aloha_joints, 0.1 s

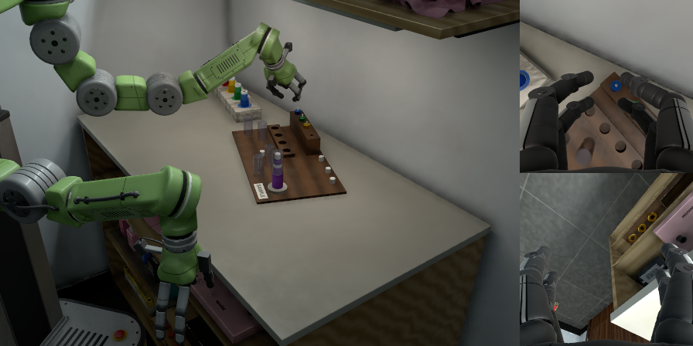R joints 4 9 71 28 127 138 33, 581 -235 840, 0 0 -100, 0 100 0, 126, tips 18 -74 147, 18 74 147, -18 74 147, -18 -74 147. L joints 30 25 46 50 119 112 -90, 574 609 940, 16 58 -80, 96 -27 0, 31, tips 18 23 147, 18 -23 147, -18 -24 147, -18 23 146. Torso joints 606. Base. Camera 920 -890 1556, -25 83 -51, 96 28 -1
[0.530, 0.438, 0.797, 0.866, 2.069, 1.950, -1.562, 0.24, 0.018, 0.023, 0.147, 0.018, -0.023, 0.147, -0.018, -0.024, 0.147, -0.018, 0.023, 0.146, 0.076, 0.157, 1.240, 0.489, 2.222, 2.412, 0.576, 1.00, 0.018, -0.074, 0.147, 0.018, 0.074, 0.147, -0.018, 0.074, 0.147, -0.018, -0.074, 0.147, 0.606, 0.000, 0.000, 0.000]

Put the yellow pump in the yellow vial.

[0.437, 0.516, 0.720, 0.809, 2.056, 1.919, -1.456, 0.24, 0.018, 0.024, 0.147, 0.018, -0.024, 0.147, -0.018, -0.024, 0.146, -0.018, 0.024, 0.146, 0.077, 0.157, 1.241, 0.489, 2.223, 2.412, 0.575, 1.00, 0.018, -0.074, 0.147, 0.018, 0.074, 0.147, -0.018, 0.074, 0.147, -0.018, -0.074, 0.147, 0.606, 0.000, 0.000, -0.001]
